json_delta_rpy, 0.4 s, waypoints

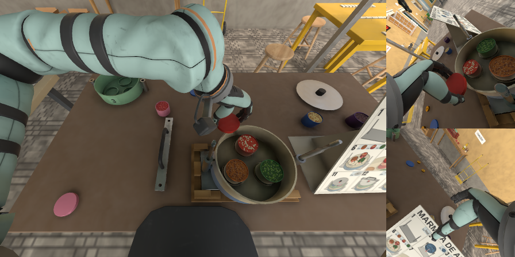R 400 -411 337, -1 0 -100, 99 17 -1, 81, tips 13 -10 103, 18 89 104, 3 90 105. L 395 -88 172, 0 0 -100, -31 95 0, 53, tips 12 -6 104, 18 -71 105, 3 -72 105. Base. Head 0 43. Camera 220 -2 435, 51 0 -86, 0 -100 0

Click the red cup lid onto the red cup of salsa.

{"right": {"position": {"x": 0.0, "y": 0.8, "z": 0.3}, "rotation": {"roll": 0.3, "pitch": -0.2, "yaw": 0.6}, "thumb": {"thumb_x": -0.1, "thumb_y": 0.2, "thumb_z": 0.0}, "index": {"index_x": 0.1, "index_y": -0.2, "index_z": 0.1}, "middle": {"middle_x": 0.0, "middle_y": -0.1, "middle_z": 0.1}}, "left": {"position": {"x": -32.0, "y": -60.0, "z": -18.0}, "rotation": {"roll": -0.3, "pitch": 0.1, "yaw": -7.7}, "grip": 0.49, "thumb": {"thumb_x": 1.3, "thumb_y": -13.1, "thumb_z": -0.3}, "index": {"index_x": -0.5, "index_y": 8.8, "index_z": -0.6}, "middle": {"middle_x": 0.2, "middle_y": 3.3, "middle_z": -0.2}}, "base": {"forward": 0.7, "left": 0.7, "turn_left": 0.0}}
